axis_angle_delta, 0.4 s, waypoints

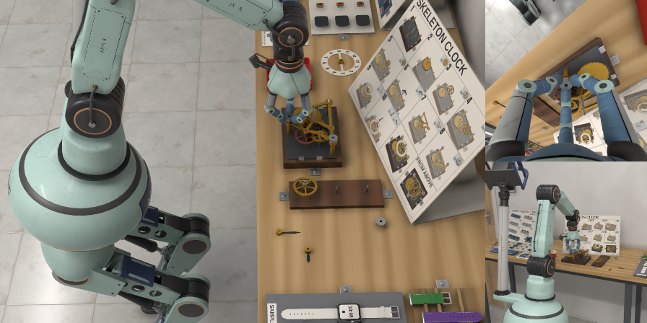R 382 -3 84, 0 0 -100, 92 39 0, 14, tips 0 -15 146, 13 8 146, -13 7 146. Base. Camera 302 -1231 1315, -2 66 -75, 100 -2 -4

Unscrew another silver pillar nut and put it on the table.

position: 0.0 -0.1 0.0; rotation: 0.00 0.00 1.00 55.1; gripper: 0.0; thumb: 0.0 0.9 -0.4; index: -1.2 -0.6 -0.6; middle: 1.3 -0.7 -0.8
base: 0.0 0.0 0.0
